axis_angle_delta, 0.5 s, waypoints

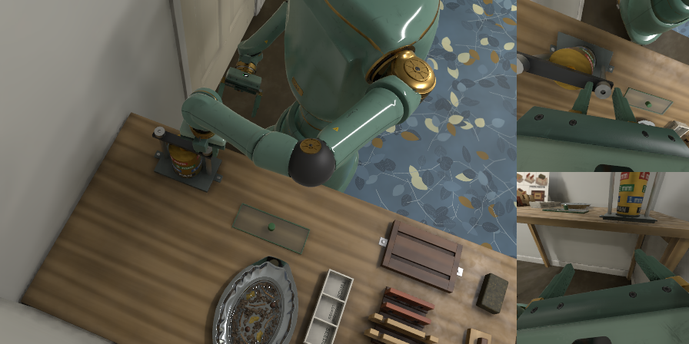R 291 -110 768, 63 76 -13, 76 -59 26, 110. L 476 77 977, 0 0 -100, -73 69 0, 37. Base. Camera 660 576 2083, -23 -32 -92, -88 47 6

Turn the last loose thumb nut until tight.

right position: 0.0 0.0 0.0; rotation: -0.01 1.00 -0.01 0.2
left position: 0.0 0.0 0.0; rotation: 0.00 0.00 1.00 62.3
base: 0.0 0.0 0.0
